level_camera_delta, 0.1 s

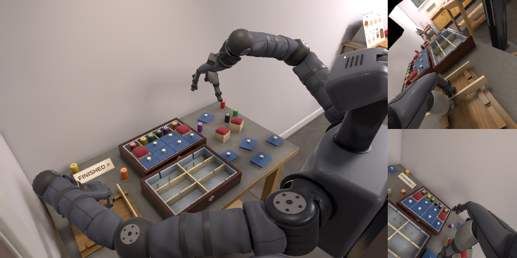R 47 428 775, 0 100 0, -73 0 69, 96, tips 15 -12 123, 23 106 124, 6 106 125, -10 40 66, -21 39 60. L -296 723 498, 0 100 0, -81 0 -58, 1, tips 15 -39 124, 24 -55 125, 7 -55 125, -10 -40 60, -21 -40 54. Base. Camera 776, 0 60 80, 100 0 0

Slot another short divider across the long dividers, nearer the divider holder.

R500500500t500500500i500500500r501500500l500500500 L513477506500500500499t501490497i499505498m500505498r500500498l500500498 B500500500
